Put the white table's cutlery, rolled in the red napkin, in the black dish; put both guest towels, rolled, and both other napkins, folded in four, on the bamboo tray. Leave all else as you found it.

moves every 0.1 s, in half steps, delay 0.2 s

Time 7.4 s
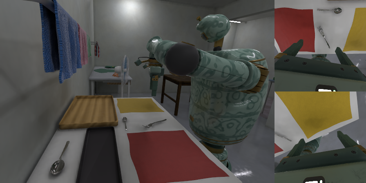C516 R534562510501600500503500600110e568510574 L520548427500600500503500600110e529505355

B511487500
B508490500
B506493500
hold
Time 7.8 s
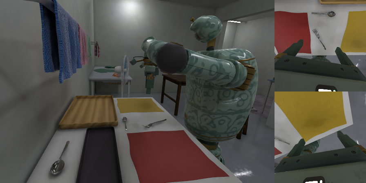C516 R529562516501600500503500600110e563510580 L515548433500600500503500600110e525505361

B501499496
B500500486
B500500471
B500500456
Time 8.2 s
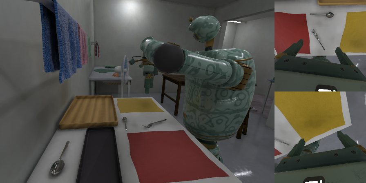C516 R530561518501600500504500600110e565510582 L514548435500600501504499600110e522505363

B500500445
B500500436
B500500430
B500500429
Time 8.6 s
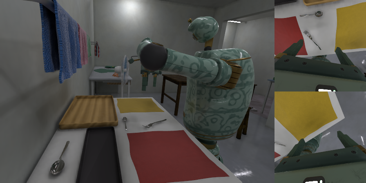C516 R541561531501600500520500598110e586510588 L513548451500600501520499598110e510505379

B500500431
B500500436
B500500445
B500500457
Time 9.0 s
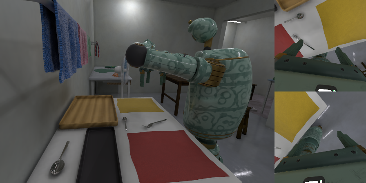C516 R560561545500600500540500592110e616510591 L515548473500600500540500592110e497505403

B500500470
B500500485
hold
hold
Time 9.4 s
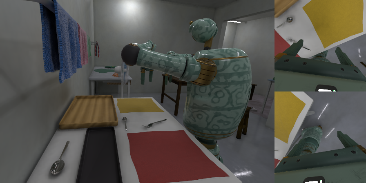C516 R569561549500600500549500587110e629510590 L518548482500600500549500587110e493505415

hold
hold
hold
hold
L503502499502498496500
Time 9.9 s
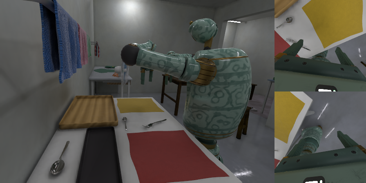C516 R569561549501600500549500587110e629510590 L518548482500600501549500587110e493505414

L509504500503496490500
L513504500505494482500e496514486
L518506501508490477500e496514477
L524506502511486472500e495524472
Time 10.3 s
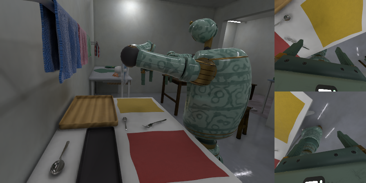C516 R569561549501600500549500587110e629510590 L520549482507600503546494589110e492507413

L529502502513484464500e495532468
L529500505514480458500e496536461
L530492507515474451500e498540458
L531482510515468444500e500546454
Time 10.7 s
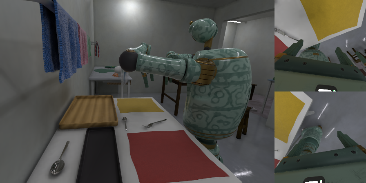C516 R569561549500600500549500587110e629510590 L525550483531594514531476592110e492513406

L525472513516462438500e504546447
L514460517516456433500e508546439
L498450517514448428500e513546434
L477440517513442423500e518544430
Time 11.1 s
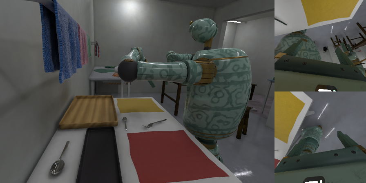C516 R569561549500600500549500587110e629510590 L530544486562569538489460591110e492523395

L453434515511438417500e524542427
L426434510508434413500e530538425
L397440501504430409500e535530423
L368452487502426405500e540524422
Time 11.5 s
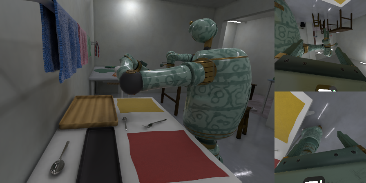C516 R569561549500600500549500587110e629510590 L520530489565524572431479569110e497531379

L343468471501422402500e545516422
L329492450500422404500e546510427
L317516425499420402500e549496427
L321540402498420403500e551488432
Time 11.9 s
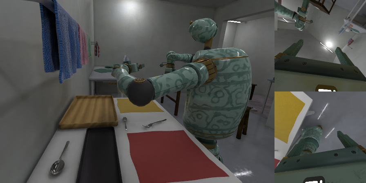C516 R569561549500600500549500587110e629510590 L488523483519491598411540521110e507534363

L332564381497420405500
L354582363495422409500
L377594349496422411500
L405600341495422417500
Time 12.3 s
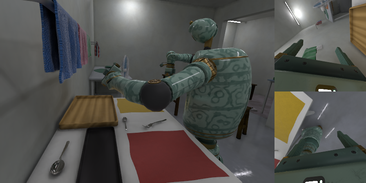C516 R569561549500600500549500587110e629510590 L452536458457502590462590480110e517530349

L436600338494424424500
L464596337493428430500
L490588342492432434500
Re499500502 L511576354490436440500e524448486
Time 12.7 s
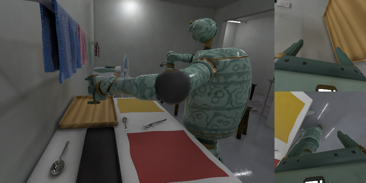C516 R569561549500600500549500587110e629510590 L436558423427540556531592475110e526520342

L526562368489440446500
L539550382489446453500
L544534399490452460500e515456497
L547526414488458464500e507460504
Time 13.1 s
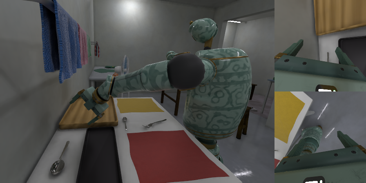C516 R569561549501600500549500587110e629510590 L441572394434572521572569494110e531509339

L545518429488464468500e504466505
L541512445491470475500e501472507
L536506456493474480500
L530504466493480483500
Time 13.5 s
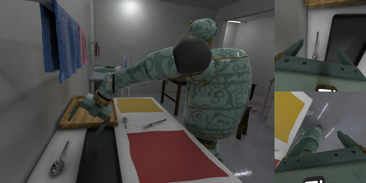C516 R569561549500600500549500587110e629510590 L451577378450587499586550512110e533501340

L520502479495488488500
L511500488497494494500
hold
hold
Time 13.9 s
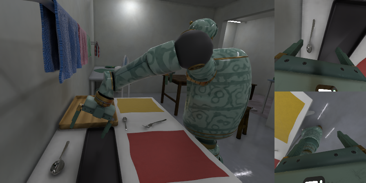C516 R569561549501600500549500587110e629510590 L456578373459591491588542520110e533498341

hold
L490506497502500496460
L478512490502500492460
L465520485501502489460
L454524484502502488460
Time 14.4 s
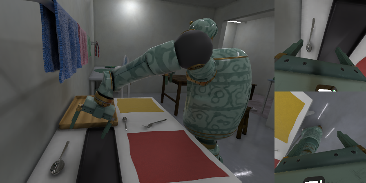C516 R569561549500600500549500587110e629510590 L454578373461591491589540520087e531502341

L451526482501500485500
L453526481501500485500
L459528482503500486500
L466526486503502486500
